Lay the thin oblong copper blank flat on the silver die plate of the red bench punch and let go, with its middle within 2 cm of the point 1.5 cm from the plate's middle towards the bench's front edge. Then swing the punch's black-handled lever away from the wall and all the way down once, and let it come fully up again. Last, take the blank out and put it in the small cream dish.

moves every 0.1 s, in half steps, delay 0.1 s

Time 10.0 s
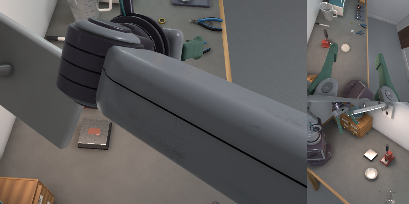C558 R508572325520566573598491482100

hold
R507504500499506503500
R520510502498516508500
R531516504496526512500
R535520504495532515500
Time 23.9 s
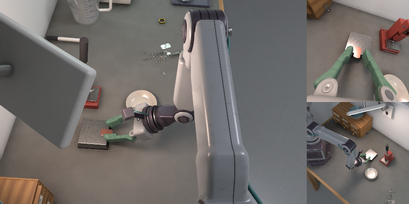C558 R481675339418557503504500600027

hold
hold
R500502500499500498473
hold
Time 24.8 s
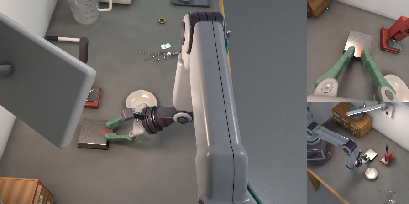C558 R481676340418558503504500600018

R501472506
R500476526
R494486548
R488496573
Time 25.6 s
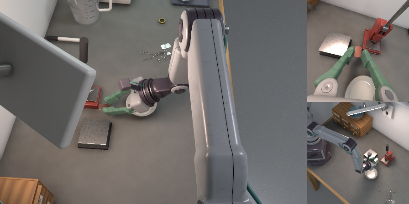C558 R478672362418558501502500600018

R491500546
R496500524
hold
hold
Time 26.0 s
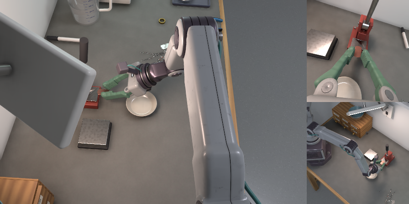C558 R477672370418558502502500600018

hold
hold
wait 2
R484508501
R471514502500502500500
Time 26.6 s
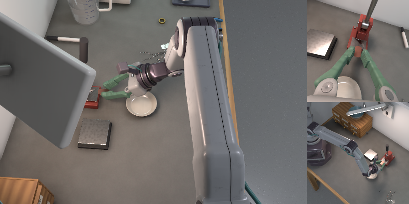C558 R476672370418558502502500600018

R473516502
R484514501
hold
R498502501500500500510
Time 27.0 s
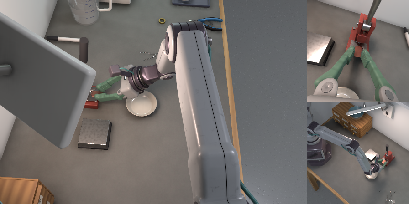C558 R471675370418558503503500600018

R501500502500500500509
hold
hold
hold
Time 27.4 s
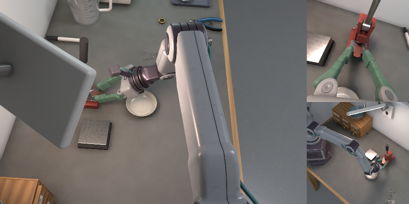C558 R472675371418558503503500600027

hold
R507484500
R513464499500500500519
R513442499
R509426499501500497500
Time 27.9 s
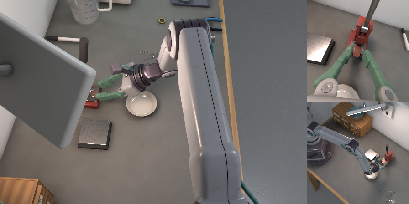C558 R473670371418558503504500600036

R507410500500500496500
R506400499500500496500
R502398499500498496500
R496402500498498497500
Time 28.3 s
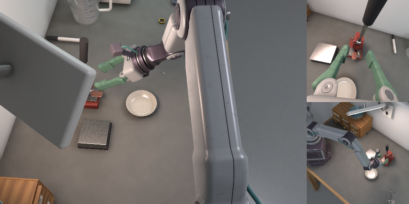C558 R475650370420560504504499600046

R482416502
R472434501499500498500
R468454501
R469468500
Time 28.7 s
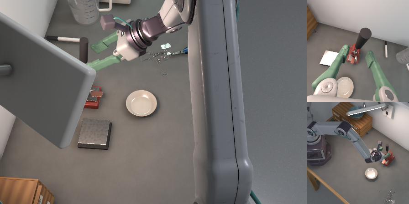C558 R471633371422562503504500600046

R481482500
hold
hold
R501502502501500502460
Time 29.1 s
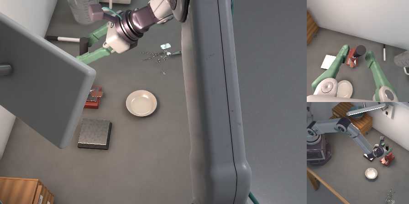C558 R468630371422562503504500600046

R500502500501500502460
R500500500500500500460
R500500500500500500467
hold
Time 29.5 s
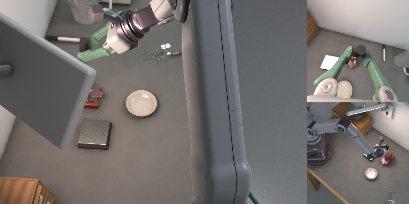C558 R468630371421562503504500600019

hold
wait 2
R514502501
R532508499500500504500
R551518499500500507500
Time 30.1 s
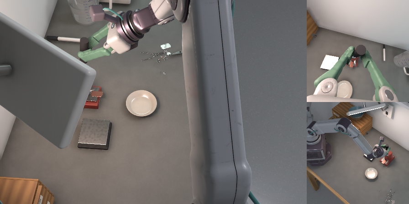C558 R468630371421561503504500600019

R563528499500500507500
R568542500501500509500
R567554501501502509500
R559564501501502509500
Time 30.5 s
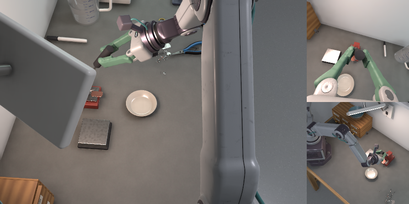C558 R483637370416554502503500600019

R549570503501502509500
R535568504500502507500
R524560504499502506500
R512546504500502504500
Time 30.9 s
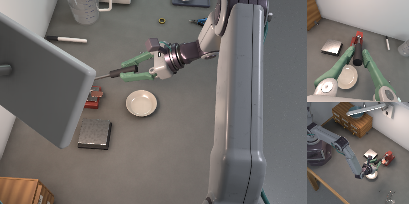C558 R492649369413549502503500600019

R506532506
R501520506
R499510506
R499504506
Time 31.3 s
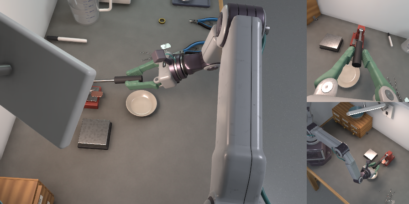C558 R494657369412547502503500600019

hold
hold
R494486506
R490466506500502496500
R478444506500502493500
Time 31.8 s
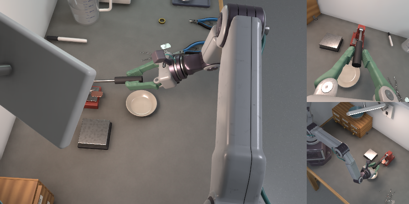C558 R494655369412547503503500600019

R466430507501500490500
R450426507501500490500
R440430506501500490500
R431440507500500488500
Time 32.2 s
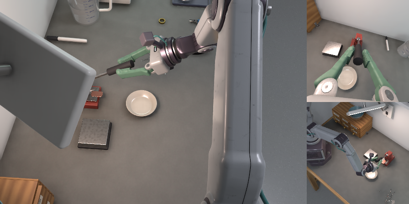C558 R486640370416554503503500600019

R426452506500500488500
R433466506502500492500
R445480503501500494500
R464488503
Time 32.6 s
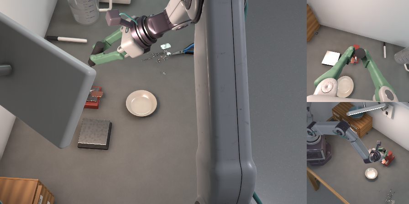C558 R473632370420560503503500600019

R480494503499500498517
hold
hold
hold
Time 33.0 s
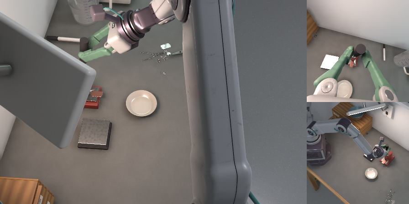C558 R468630371421562503504500600035

hold
hold
R515510498
R531524497
R537548499
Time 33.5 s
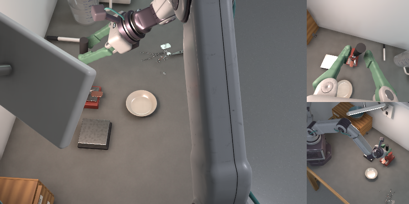C558 R470632371421561503503500600036

R532568499501500502491
R519582500500500504500
R503588501500500504500
R493590500500502504500
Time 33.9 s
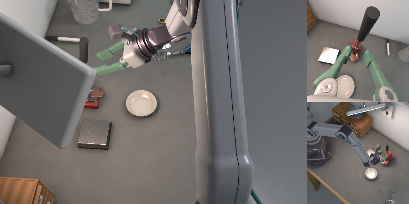C558 R476647370420559502503500600027

R491588501
R491578501
R491564501500500500500
R494550501
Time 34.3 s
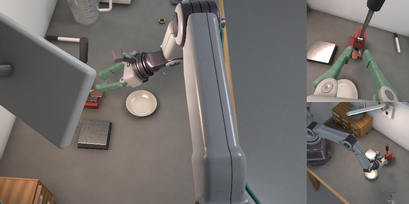C558 R474665371419558503504500600027

R496536500
R497518499
R498506501
hold
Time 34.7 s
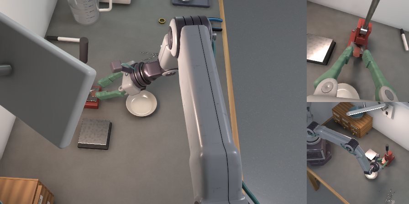C558 R473671371418558503504500600027

hold
hold
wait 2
R496508498501500502500
R493516497
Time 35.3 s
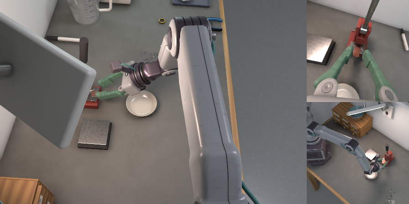C558 R473672371418558503504500600027

R492518498
R494514501
hold
hold
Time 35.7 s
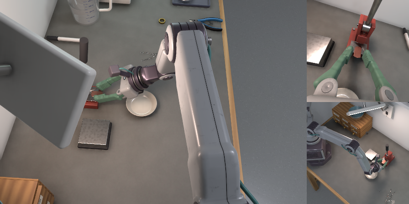C558 R471675370418557503504500600027

hold
R500500500500500500473
hold
hold
hold
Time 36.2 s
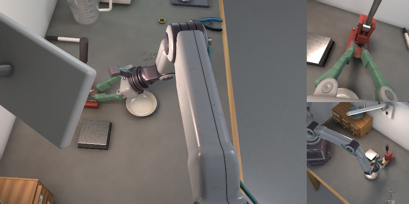C558 R471675370418557503504500600018

hold
hold
R506488499
R518478498499500498500
R537482496499500494500
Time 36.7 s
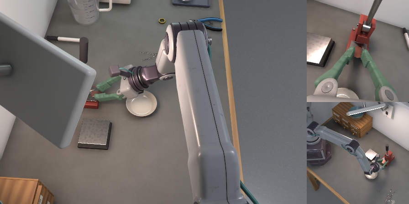C558 R472674370418557503504500600018

R556492491500498488500
R574498487499498484500
R586500487498500482500
R584500488499500484500
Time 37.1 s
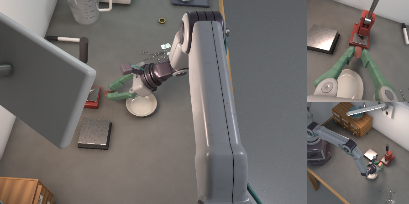C558 R486671368424565503504500600018

R577500488499500484500
R560500491499500487500
R541500494499500491500
R520502497
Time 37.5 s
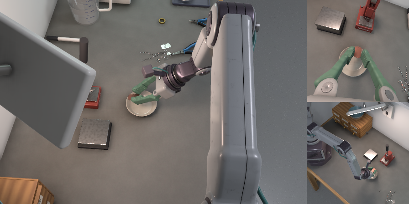C558 R501671366431572503504500600018

hold
hold
hold
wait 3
R503514498499498498500
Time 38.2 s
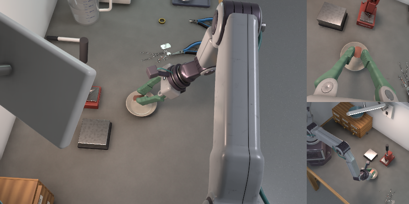C558 R502672366432573503504500600018

R505526497500498496500
R504530500500500496500
R503524501
R502522499
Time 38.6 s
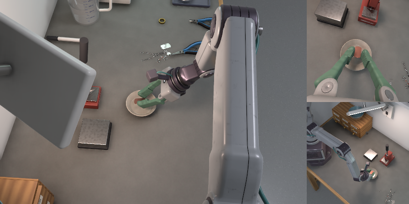C558 R503677366433574502503500600018

R500518500
R500510500
R500502500500500500510
R500500500500500500508
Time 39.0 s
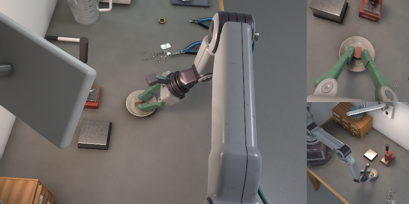C558 R503680366433574502503500600018

hold
hold
hold
hold
R504478500
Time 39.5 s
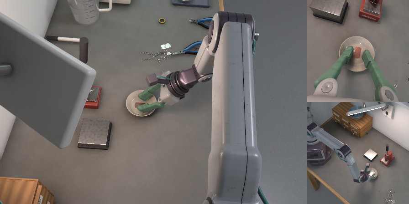C558 R503680366433574502503500600026

R509452499
R519430500499500503500
R526418500500500507540
R533414501499498514540
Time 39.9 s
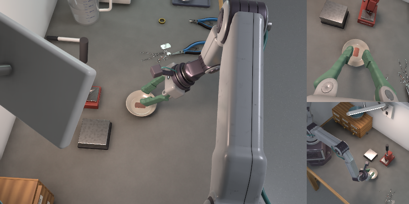C558 R507666366432573502503500600027

R537416499499498517540
R532434499499500514540
R521456499500500512539
R511478498
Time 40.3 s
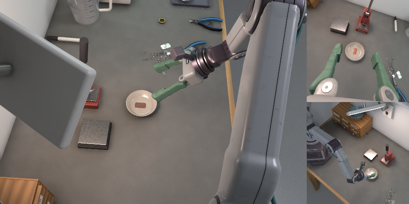C558 R514652365424565502503500600095

hold
hold
hold
hold
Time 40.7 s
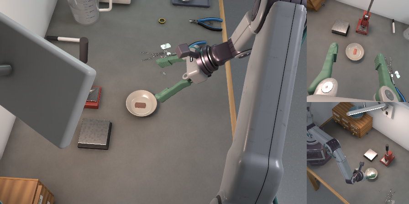C558 R514651365424565502503500600100

hold
hold
hold
hold
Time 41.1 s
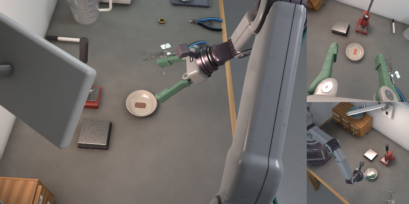C558 R514651365424565502503500600100

hold
hold
hold
hold
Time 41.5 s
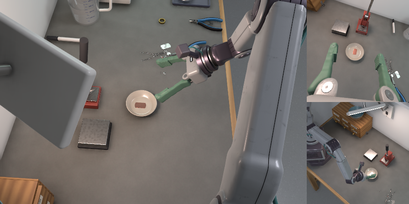C558 R514651365424565502503500600100

done
